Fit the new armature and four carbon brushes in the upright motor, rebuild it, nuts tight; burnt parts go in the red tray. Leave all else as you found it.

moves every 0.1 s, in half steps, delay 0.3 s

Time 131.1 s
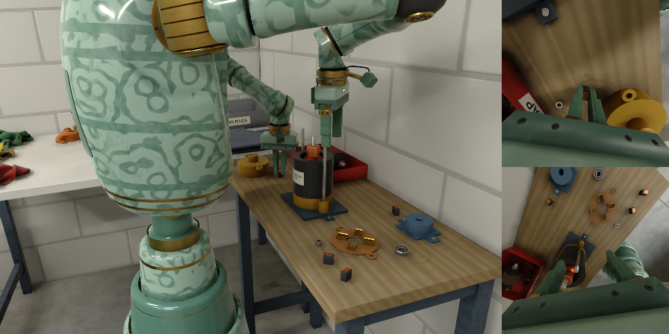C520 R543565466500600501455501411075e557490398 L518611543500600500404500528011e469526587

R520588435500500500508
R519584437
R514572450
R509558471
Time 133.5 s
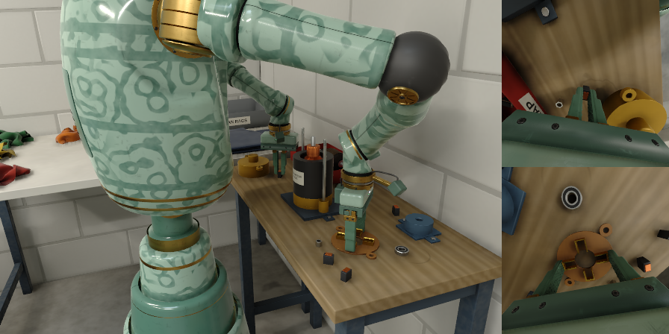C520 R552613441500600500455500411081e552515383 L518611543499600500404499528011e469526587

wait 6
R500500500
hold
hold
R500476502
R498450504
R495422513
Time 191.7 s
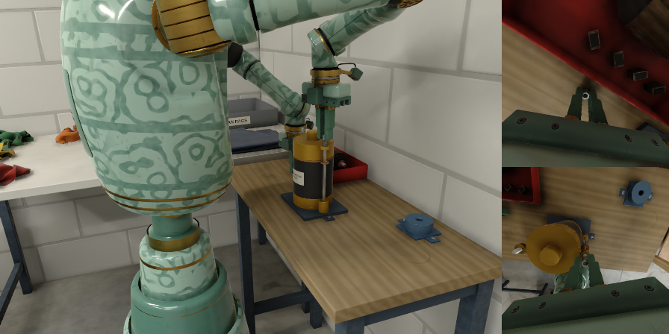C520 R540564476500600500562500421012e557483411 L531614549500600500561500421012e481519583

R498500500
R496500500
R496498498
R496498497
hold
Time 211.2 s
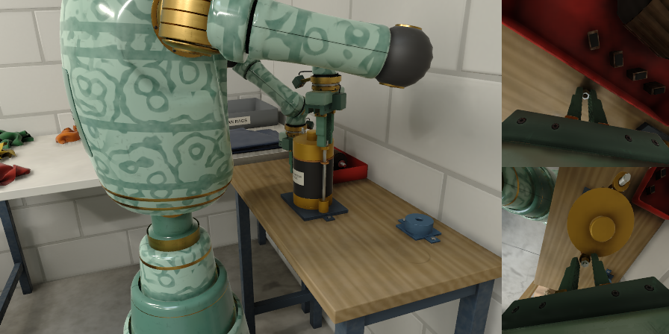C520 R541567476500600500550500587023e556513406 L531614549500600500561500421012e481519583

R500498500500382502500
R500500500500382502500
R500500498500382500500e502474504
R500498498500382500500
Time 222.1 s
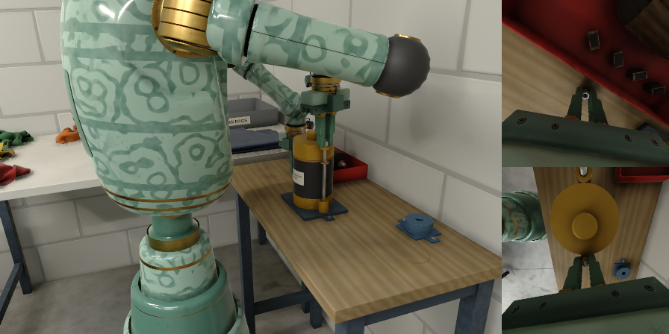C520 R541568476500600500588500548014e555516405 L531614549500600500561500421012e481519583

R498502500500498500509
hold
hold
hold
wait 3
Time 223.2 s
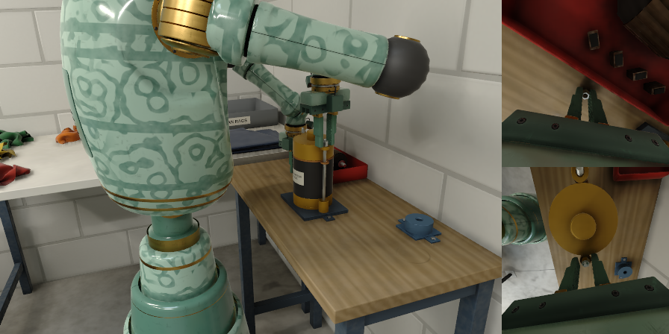C520 R540568476500600500588500547023e555517405 L531614549500600500561500421012e481519583

R503470471500482500515 L501418456
R505482445500468500500 L501412441
R509492420500454502523 L500412436
R511496406500442502500 L500412434500500502500
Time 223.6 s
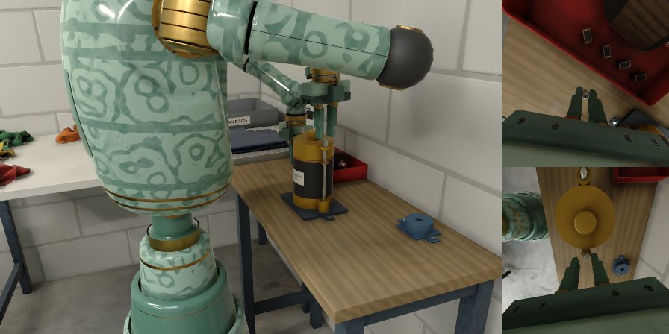C520 R541562474500600500586500551023e556513405 L531602545501600500562499421012e481515585

R510498400500438502513 L500412434
R510498396500438500500 L500412436
R510496398498438500511 L500412436
R508496402498438500500 L500414434
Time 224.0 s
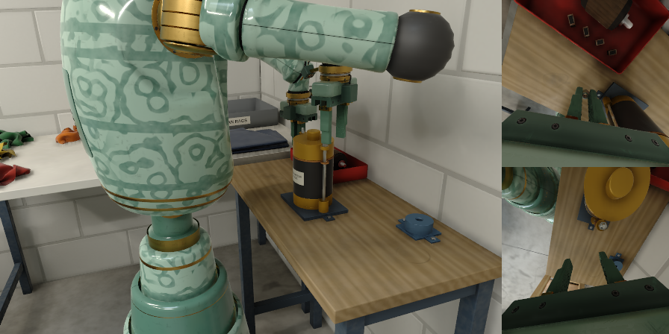C520 R543560457500600501562500579063e555508388 L531583531500600500562500421012e486505583

R509498408500442502506 L500420434
R507498427500454502500 L502440435
R504498449498470500500 L501470439
R503500475498484500500 L501502460500500500500
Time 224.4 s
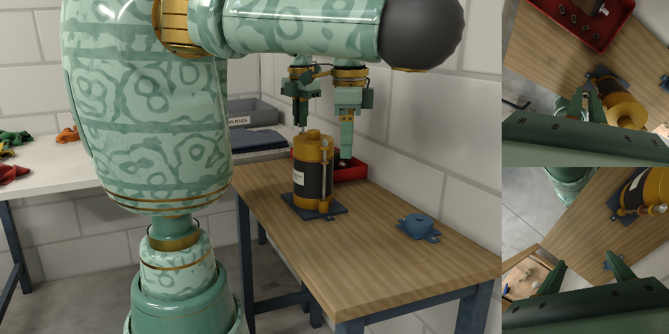C520 R545560435500600501519499598080e546502365 L532564517500600500562500421012e494493578

R501500494 L502522480
L499520492
hold
hold
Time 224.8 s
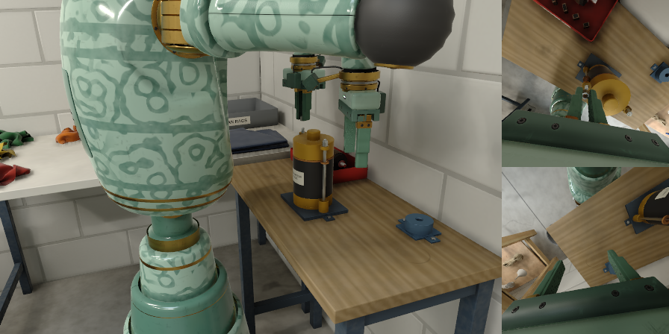C520 R546560426500600500499500600080e537499354 L532560506500600500562500421012e501486569

hold
L500502502
L500504502
L500506500
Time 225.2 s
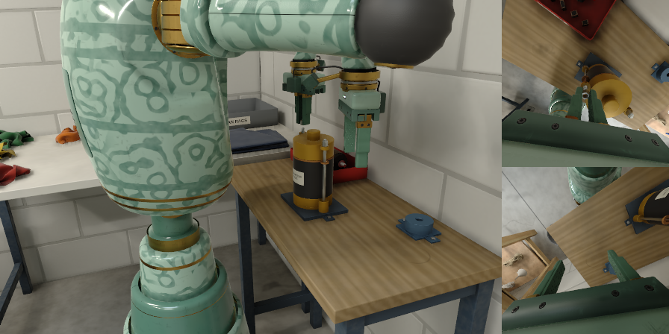C520 R546560426500600500500500600080e537499354 L532562505500600500562500421012e502488568

L500506500
L498508500
L498508500
hold
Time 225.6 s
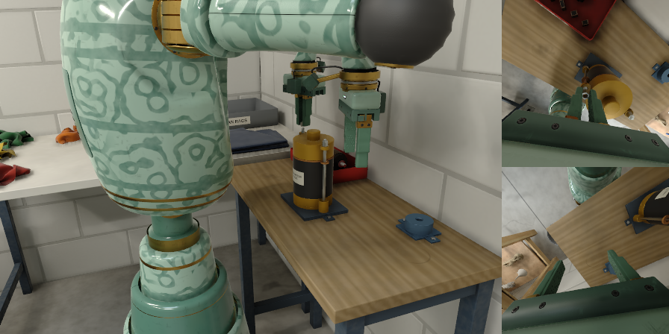C520 R546560426500600500500500600080e537499354 L532563506500600500562500421012e502489568

L500502500
hold
hold
L498504500
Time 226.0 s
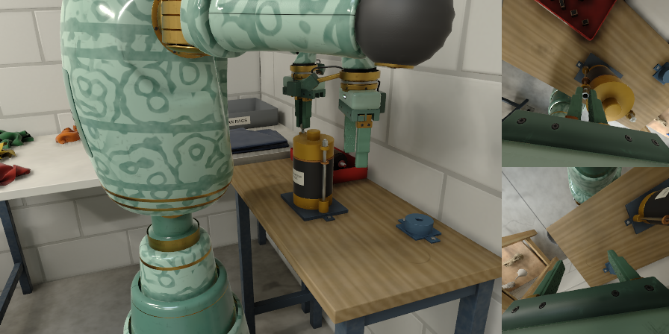C520 R546560426500600500500500600080e537499354 L532564506500600500562500421012e502490568

L498510500
L500512500
L500510500500506500500
L500506500500532500500
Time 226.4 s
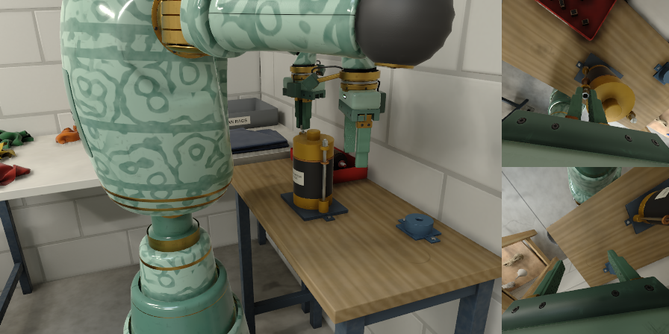C520 R546560426500600500500500600080e537499354 L532565506500600500562500421012e502490568

L500504500500564500500
L500504500498592500500
L500504500498608500500
L500504500500616498500
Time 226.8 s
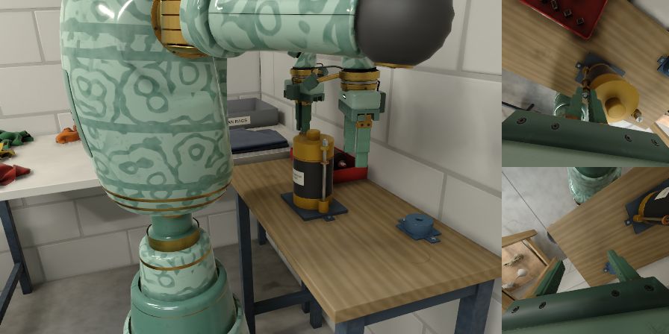C520 R546559426500600500500500600080e537499354 L532567506500600500548500412012e502492568

L500504500498618498500
L500504500498618500500
L500504500500618500500e494538503
L500504502500618500500
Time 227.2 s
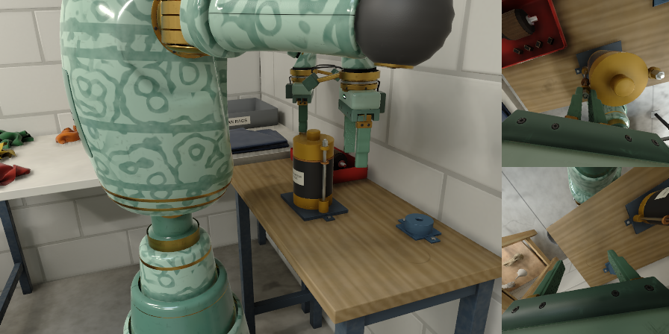C520 R546560426500600500500500600080e537499354 L532567505500600500470500405012e501497569

L500504502498618500500
L500504502498618500500
L500504502498618498500
L500504502498618498500
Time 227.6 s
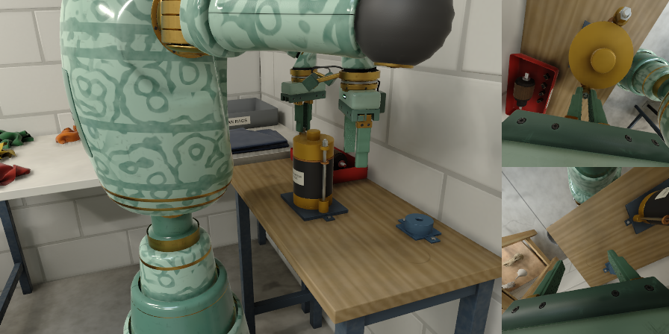C520 R546560426500600500500500600080e537499354 L532567505500600500407500463012e500504570

L502504502500618500500e494536497
L502504502500618500500
L502504502498618498500
L502504502498616498500
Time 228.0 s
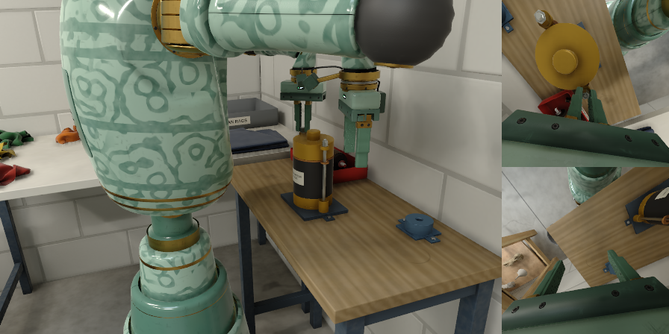C520 R546560426500600500500500600080e537499354 L532567505500600500412500548012e499510570

L502504502498618498500
L502504500500618498500e491538491
L502504500500614498500
L502504500498602500500
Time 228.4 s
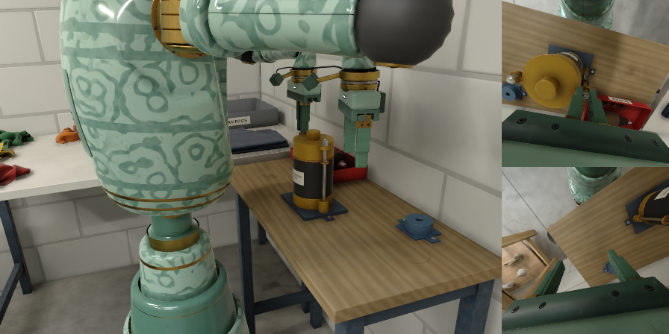C520 R546559426500600500500500600080e537499354 L532567505500600500480500598012e498516569

L502504500498582500500
L502504500498548498500
hold
hold
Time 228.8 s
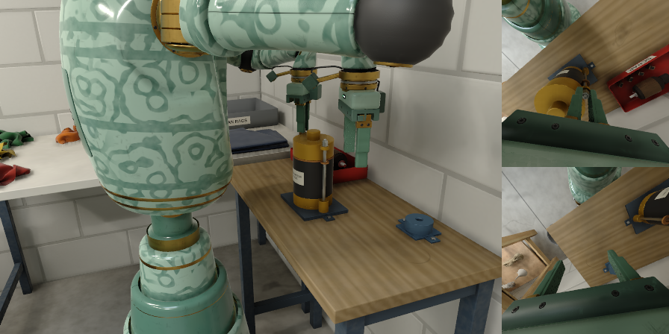C520 R546559426500600500500500600080e537499354 L532567506500600500556500583012e496522567

L502504500500500500500
hold
L502504500500494500511
L502504500500466500500
L502502500500436500500e502490504
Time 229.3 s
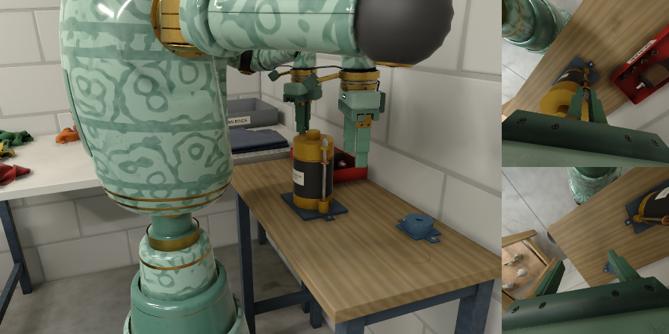C520 R546559426500600500500500600080e537499354 L532567506500600500567500574012e496524567

L498498500502408500500
L498496500502390500500
L500496500500382500500e507472507
L500498500500382500500
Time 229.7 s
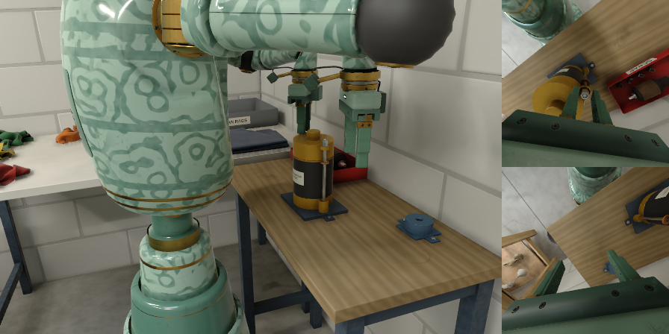C520 R546560426500600500500500600080e537499354 L532568506500600500538500592023e496523568

L498500500502380500500
L498498500502382500500
L498498500500382502500e504474503
L498498500500380502500
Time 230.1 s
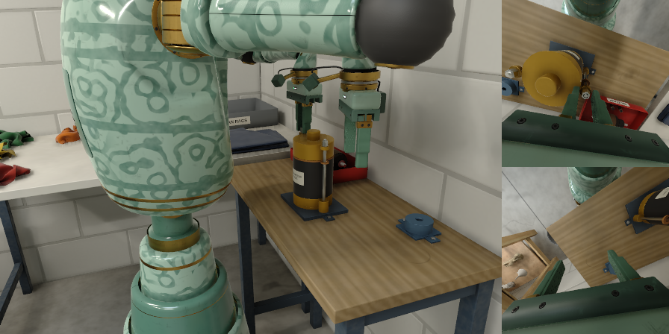C520 R546560426500600500500500600080e537499354 L532567506500600500453500588023e498516569

L500498500500380500500
L500498500502382500500
L498498500500382502500e504474500
L498498500500380500500
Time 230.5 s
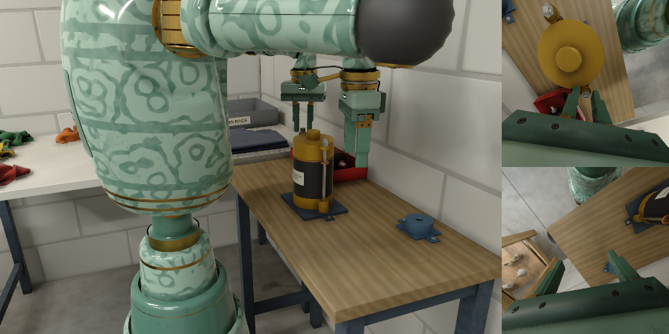C520 R546560426500600500500500600080e537499354 L532567506500600500402500518023e499509570

L498500500502380500500
L500498498502382500500
L500498498500382500500e504474498
L498498500500384500500
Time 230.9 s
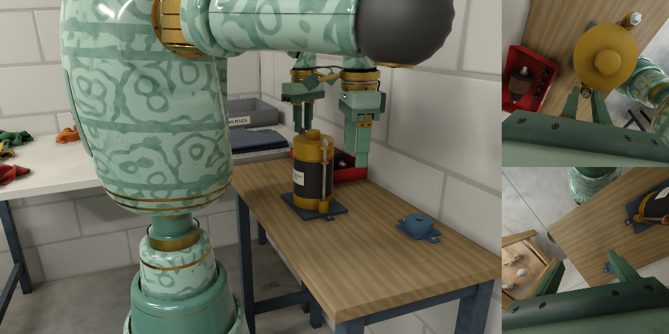C520 R546560426500600500500500600080e537499354 L532567506500600500425500434023e500503570

L498498500500398500500
L500498500500418500477
L500500500500456500500
L498500500500496500500
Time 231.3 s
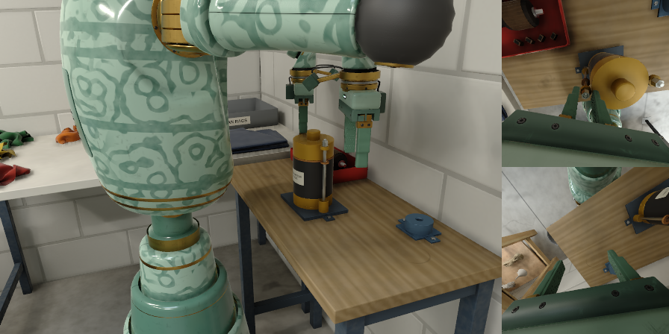C520 R546560426500600500500500600080e537499354 L532567506500600500502500400023e501496569

L498500500498536500500
L498500500498568500500
L498500500500594500500
L498500500500610500500e495534507
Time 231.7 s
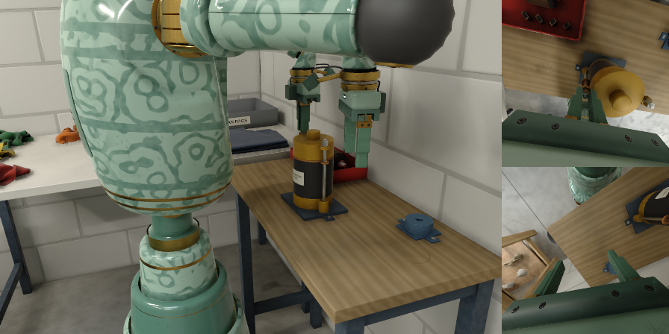C520 R546560426500600500500500600080e537499354 L532567505500600500524500403012e502493568

L498500500500616500500
L500500500498618500500
L500500500498618500500
L500500500498618500500
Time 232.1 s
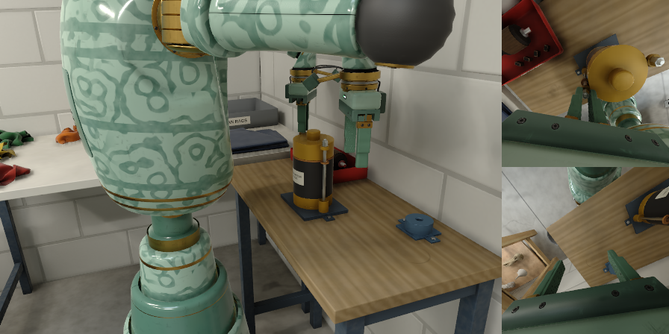C520 R546560426500600500500500600080e537499354 L532567505500600500453500412012e501498570

L500500500498618500500
L500500500498616498500e492534501
L500500502498618498500
L500500502498618498500
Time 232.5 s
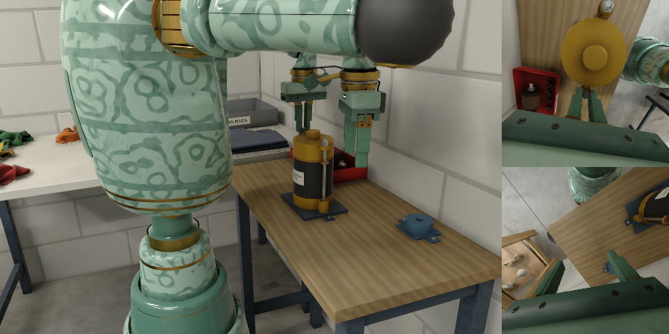C520 R546560426500600500500500600080e537499354 L532567505500600500402500481012e500505570

L500500500500618498500
L500500500500618500500e494534497
L500500500498618500500
L500500500498618498500
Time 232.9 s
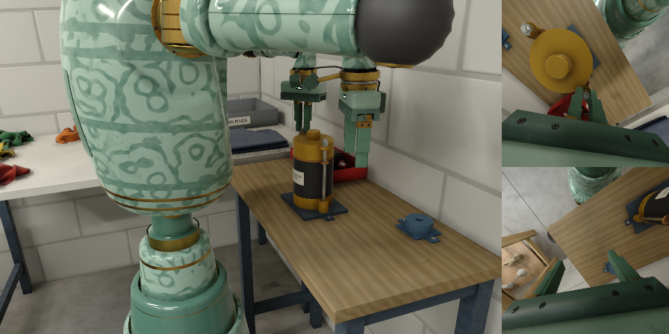C520 R546560426500600500500500600080e537499354 L532567505500600500423500564012e499511570

L500500500498618498500
L500500500498616498500e491534493
L500500500498602498500
L500500500498580500500
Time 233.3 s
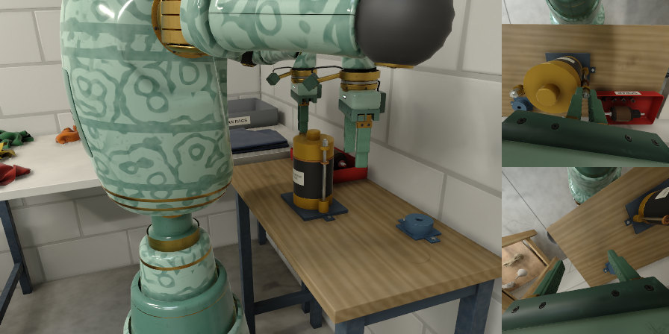C520 R546560426500600500500500600080e537499354 L532567506500600500502500600012e497518569

L500500500500546500500
L500500500500516500500
hold
hold
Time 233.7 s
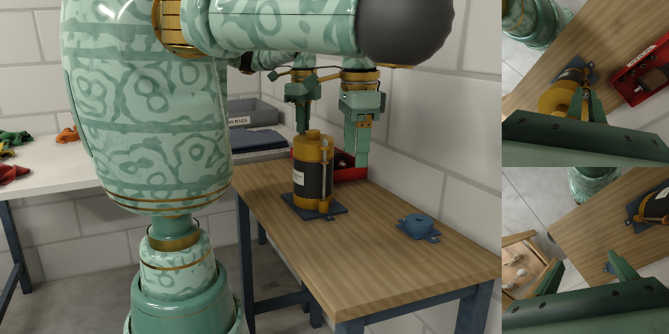C520 R546560426500600500500500600080e537499354 L532567506500600500565500576012e496524567

L500500500500466500511
L500500500500430500500e502486504
L500500500500404500500
L500498500500390500500
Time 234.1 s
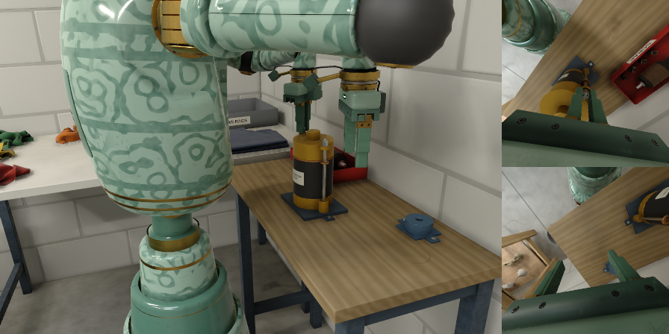C520 R546560426500600500500500600080e537499354 L532567506500600500565500576012e496524567

L498498500502384500500e507470507
L498500500502380500500
L500500500500380500500
L500498500500382502500
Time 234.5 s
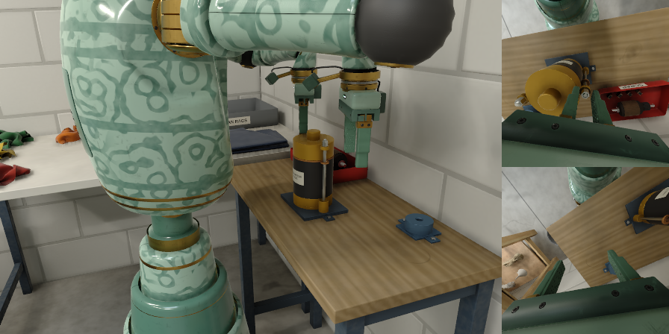C520 R546560426500600500500500600080e537499354 L532567506500600500496500600023e497519569

L498498500500382502500e506474503
L498498500500382500500
L500498500502380500500
L500498500502380502500
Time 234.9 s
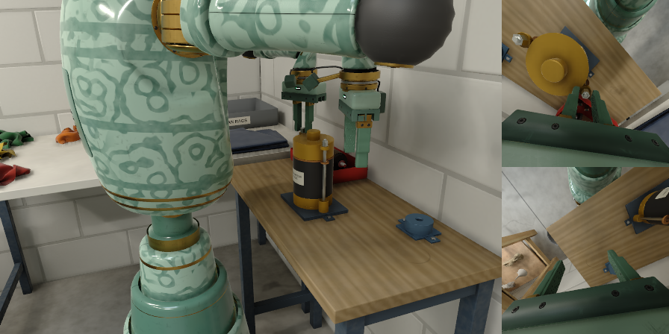C520 R546560426500600500500500600080e537499354 L532567506500600500419500559023e498512570

L498500498500380502500e504474500
L498500500500382500500
L498500500502382500500
L500498500502382500500
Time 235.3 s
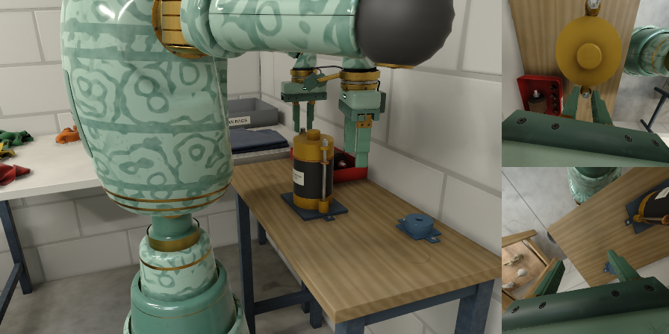C520 R546560426500600500500500600080e537499354 L532567506500600500404500473023e500505570

L500498500500382500500e504474498
L498498500500384500500
L498500500500398500500
L500500498500420500477
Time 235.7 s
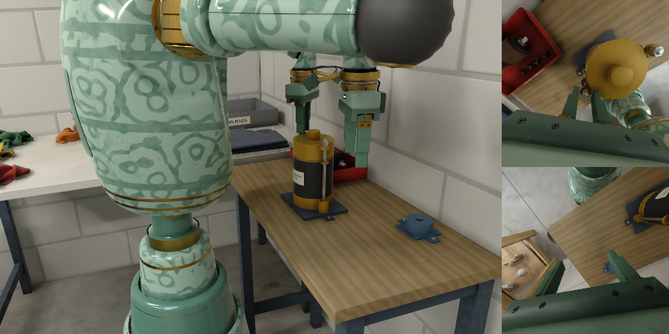C520 R546560426500600500500500600080e537499354 L532567506500600501460501408023e501499569

L500498498500456500500
L500498500500494500500
L500498500500536500500
L500498500500568500500
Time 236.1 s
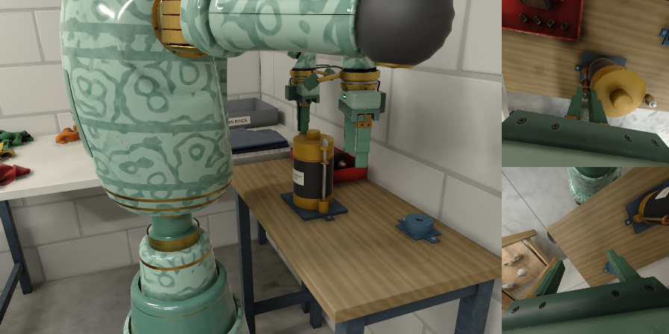C520 R546560426500600500500500600080e537499354 L532567505500600500528500404012e502494569

L500498500498594500500e495530507
L500498500498610500500
L500498500498616500500
L500498500498618500500
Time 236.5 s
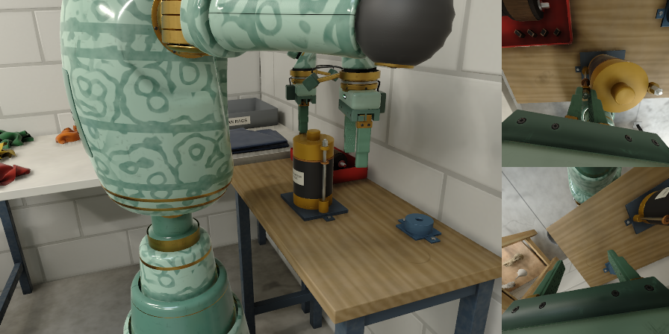C520 R546560426500600500500500600080e537499354 L532567505500600500494500400012e502495569

L500498500498618498500
L500498500498618498500
L500498500498618500500e492534501
L500498500498618500500
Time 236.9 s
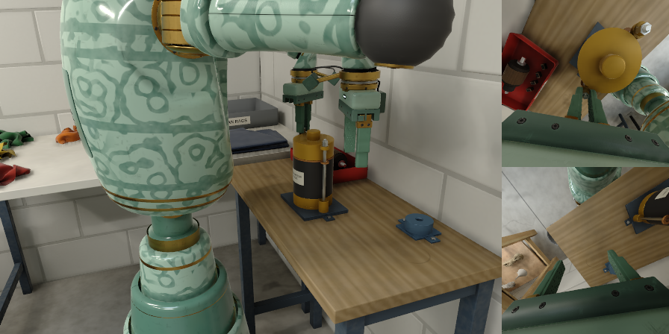C520 R546559426500600500500500600080e537499354 L532567505500600500420500440012e501502570

L500498500498620498500
L500498500498618498500
L500498500498616500500
L500498500498618500500e494534497
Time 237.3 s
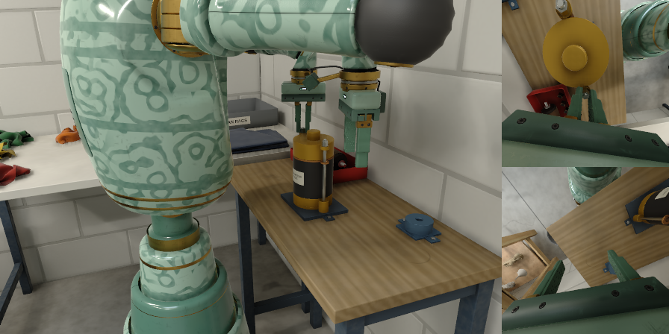C520 R546559426500600500500500600080e537499354 L532567505500600500403500525012e499509570

L500498500498620498500
L500498500498620498500
L500498500498618498500
L500498500498614498500
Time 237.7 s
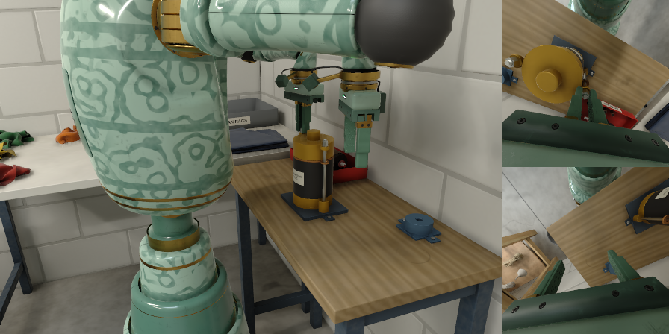C520 R546560426500600500500500600080e537499354 L532567505499600500459500591012e498515569

L500498500498602498500e493530493
L500498500498582498500
L500498500500546498500
L500498500500516500500
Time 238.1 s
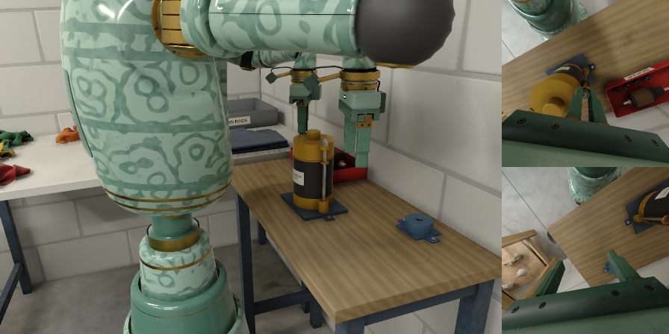C520 R546560426500600500500500600080e537499354 L532567506500600500543500590012e497521568

hold
hold
L500498500500466500511
L500498500500430500500
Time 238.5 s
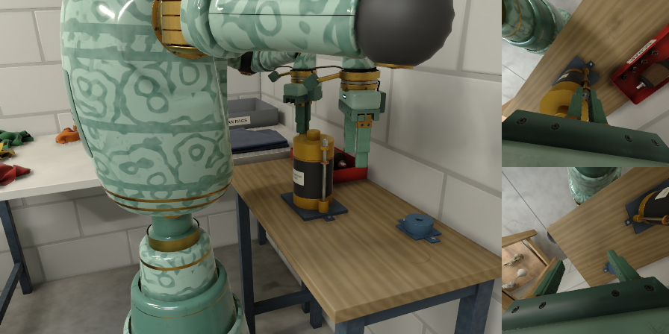C520 R546559426500600500500500600080e537499354 L532567506500600500567500574012e496524567

L500498500500404500500e505478505
L498500500500388500500
L498500500500382502500
L498500500502382502500
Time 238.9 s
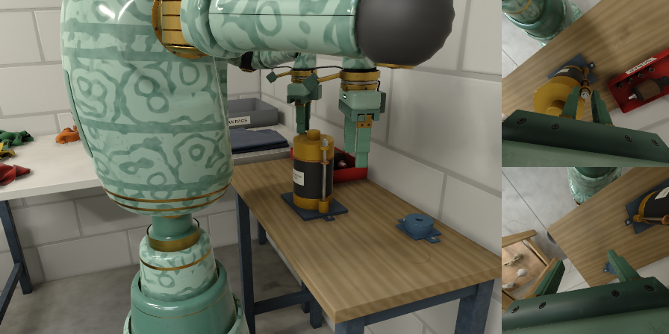C520 R546560426500600500500500600080e537499354 L532567506500600500538500592023e496522568

L500498500502382500500e506474503
L500498500500382500500
L498500500500382500500
L498500500502380502500
